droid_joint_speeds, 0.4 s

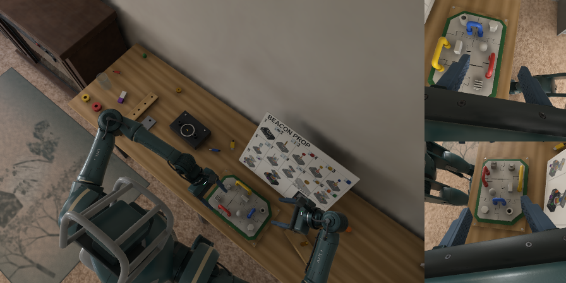R joints 27 80 -5 97 -51 103 -72, 360 -369 235, -5 70 -71, 100 8 1, 76. L joints 99 16 -98 112 -77 37 -11, 316 -146 164, -14 -69 -72, -98 21 -1, 76. Torso joints 355. Base. Camera 87 -254 1324, 34 19 -92, 46 -89 -1

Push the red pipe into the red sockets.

done
